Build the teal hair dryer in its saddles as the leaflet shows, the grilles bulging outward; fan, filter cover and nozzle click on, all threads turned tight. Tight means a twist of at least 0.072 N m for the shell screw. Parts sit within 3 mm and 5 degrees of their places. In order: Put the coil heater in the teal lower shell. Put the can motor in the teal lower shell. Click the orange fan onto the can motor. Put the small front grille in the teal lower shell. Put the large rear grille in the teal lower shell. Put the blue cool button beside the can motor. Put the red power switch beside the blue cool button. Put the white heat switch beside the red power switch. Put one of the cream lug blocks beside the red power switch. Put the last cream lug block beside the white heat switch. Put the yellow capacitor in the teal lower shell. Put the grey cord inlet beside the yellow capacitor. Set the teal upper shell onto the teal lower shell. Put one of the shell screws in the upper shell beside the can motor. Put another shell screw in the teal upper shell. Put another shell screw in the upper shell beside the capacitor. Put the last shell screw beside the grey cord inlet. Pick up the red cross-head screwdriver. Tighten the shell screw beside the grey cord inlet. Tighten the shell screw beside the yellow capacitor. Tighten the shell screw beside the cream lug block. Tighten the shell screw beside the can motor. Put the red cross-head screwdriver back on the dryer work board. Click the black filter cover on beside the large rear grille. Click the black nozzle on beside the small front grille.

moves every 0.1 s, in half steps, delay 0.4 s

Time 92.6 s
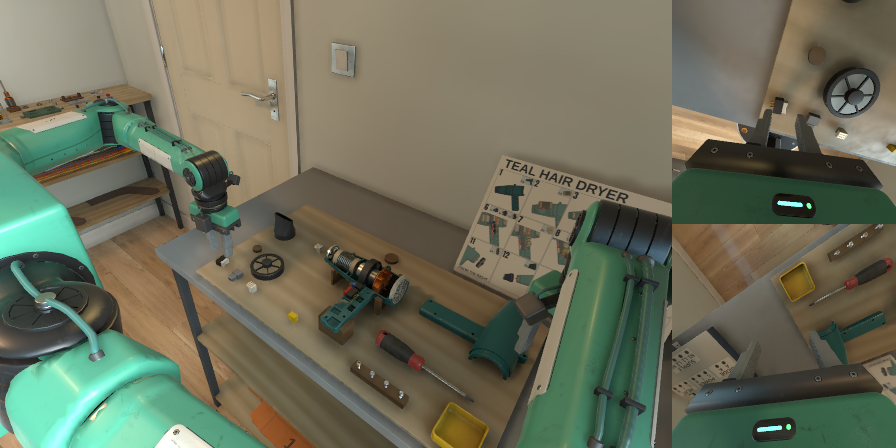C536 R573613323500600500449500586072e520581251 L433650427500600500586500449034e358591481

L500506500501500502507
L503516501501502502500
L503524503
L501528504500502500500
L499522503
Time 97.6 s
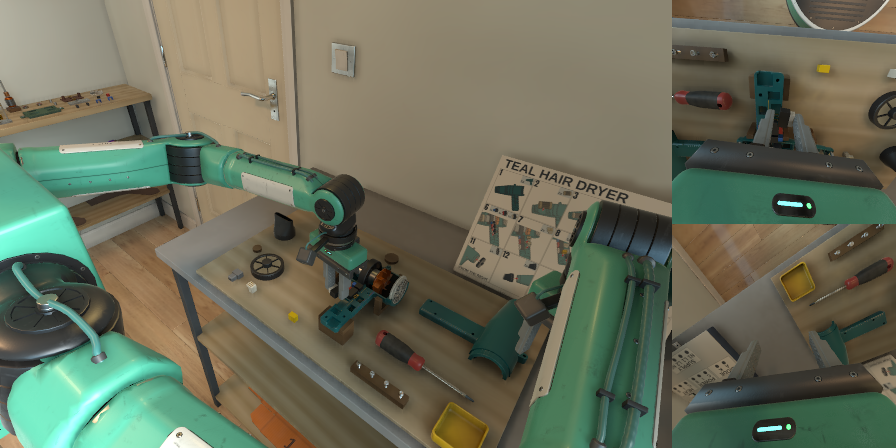C536 R573613323500600500449500586072e520581251 L504641386501600501428500570028e423593435

hold
hold
hold
L497502499500502500500
L497506499502504499500
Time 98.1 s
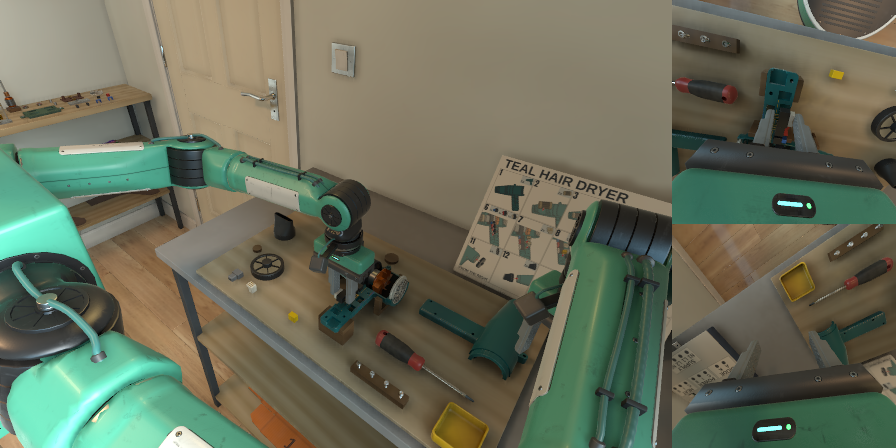C536 R573613323500600500449500586072e520581251 L506642385501600500422501563028e425593432

L497506499
L497506499
L497506499
L496506501
L496506501
L497506499
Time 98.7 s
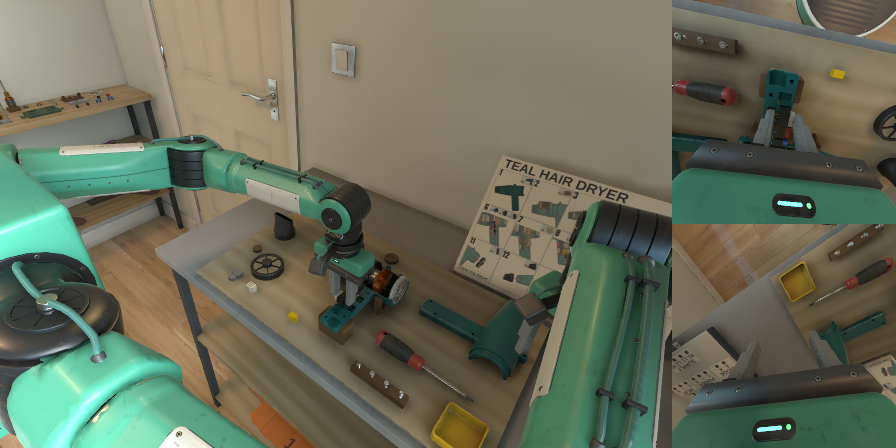C536 R573613323500600500449500586072e520581251 L506644385501600501423500564028e425593432

L497506499
L497506499
hold
hold
L498498501
